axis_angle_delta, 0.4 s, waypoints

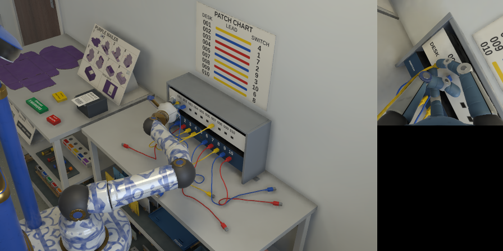R 644 391 195, 76 61 -21, 64 -68 36, 20, tips 0 28 101, 10 -6 143, -7 -13 139. Base. Camera -183 -1025 1291, 43 68 -59, 85 -53 0

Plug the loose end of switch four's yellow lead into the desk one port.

position: -0.8 0.3 -0.4; rotation: -0.08 -0.03 -1.00 0.9; gripper: 0.1; thumb: 0.0 0.0 0.0; index: -1.4 0.5 -0.4; middle: 1.2 1.2 0.0
base: 0.0 0.0 0.0
